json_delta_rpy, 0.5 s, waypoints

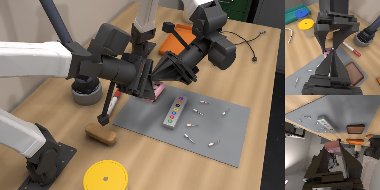R 231 -32 114, 45 66 -60, -89 32 -31, 39. L 233 -1 159, -47 -69 -55, -72 66 -21, 5. Camera 443 -536 625, -30 67 -68, 91 41 0

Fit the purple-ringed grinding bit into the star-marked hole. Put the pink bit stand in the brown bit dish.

{"right": {"position": {"x": -0.6, "y": -1.9, "z": -1.7}, "rotation": {"roll": -0.6, "pitch": 0.2, "yaw": -0.1}, "grip": 0.39}, "left": {"position": {"x": -0.5, "y": -2.2, "z": -1.8}, "rotation": {"roll": 0.1, "pitch": 0.2, "yaw": -0.4}, "grip": 0.00}}
